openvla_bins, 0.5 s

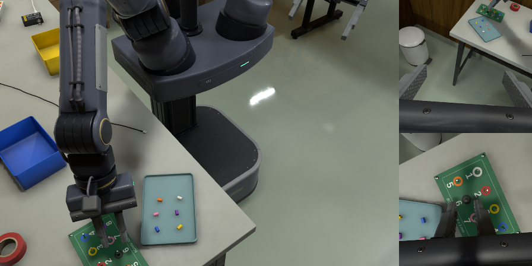R -160 195 677, 10 88 46, -96 21 -18, 24. L 257 -236 782, -46 89 -2, -85 -44 29, 110. Camera 1470, 0 -67 -74

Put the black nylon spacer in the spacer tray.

129 143 136 128 128 128 56 128 128 128 128 128 128 255
